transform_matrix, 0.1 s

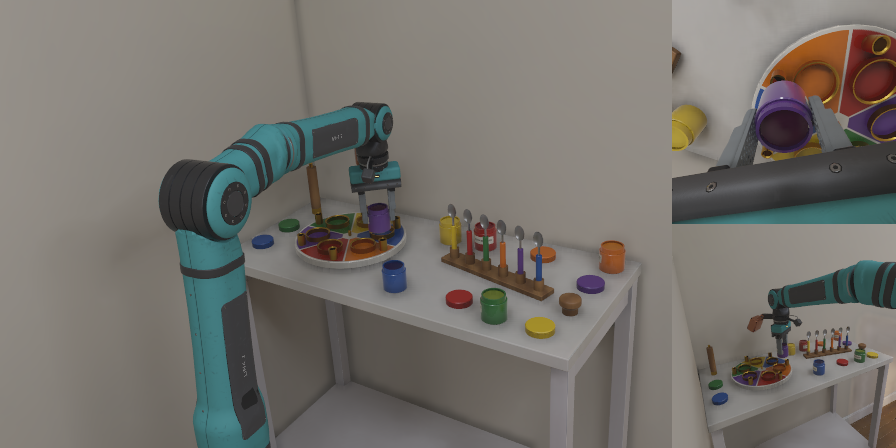R 550 -335 958, 0 0 -100, 2 100 0, 51. Base. Camera -1040 -204 1690, 91 -2 -42, -7 -99 -11
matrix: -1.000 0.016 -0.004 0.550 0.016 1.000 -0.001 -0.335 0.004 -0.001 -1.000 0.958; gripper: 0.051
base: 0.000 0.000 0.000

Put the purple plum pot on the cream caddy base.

matrix: -1.000 0.016 0.002 0.582 0.016 1.000 0.003 -0.285 -0.002 0.003 -1.000 0.962; gripper: 0.039
